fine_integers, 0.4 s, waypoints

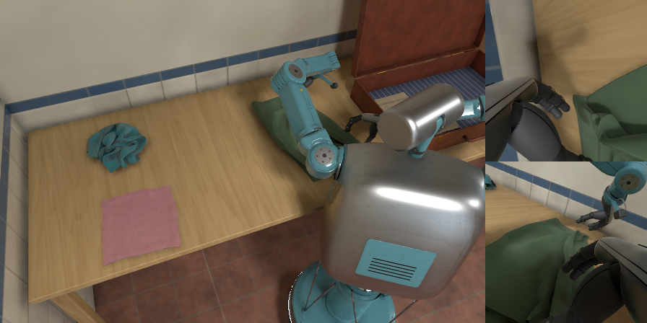R 407 119 88, -25 39 -89, 66 74 14, 70, tips 15 4 124, 22 89 125, 4 89 125. L 624 392 76, -38 57 -73, -93 -20 32, 70, tips 15 -4 124, 21 -89 126, 4 -89 125. Base. Camera -622 302 1115, 61 15 -78, 25 -97 0
40666,11945,8784,-9259,-25743,-4087,7050,1505,394,12437,2151,8944,12543,402,8944,12520,62425,39172,7565,-20516,18555,10545,7021,1494,-397,12419,2084,-8921,12560,385,-8915,12497,0,0,0

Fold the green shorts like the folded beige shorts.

41121,11250,12732,-9772,-27172,-2793,7078,1480,323,12447,2146,8951,12540,417,8956,12556,62755,38096,11640,-21720,19633,7170,7002,1549,-350,12424,2115,-8968,12586,390,-8922,12491,3,-18,-2
